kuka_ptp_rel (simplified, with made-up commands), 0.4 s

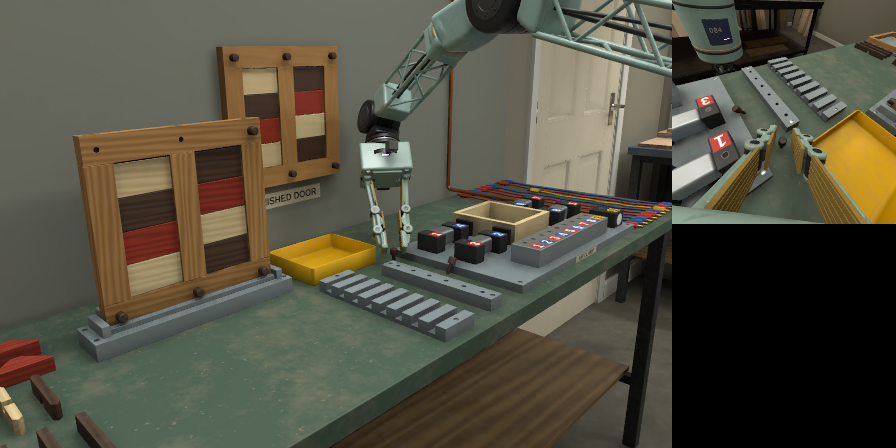R joints 13 69 56 19 96 22, 853 -74 36, -54 46 -70, 65 76 0, 30. Torso joints 135. Base. Camera 87 803 412, 71 -65 -28, -69 -73 -3

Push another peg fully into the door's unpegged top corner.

GRIP(8.0)
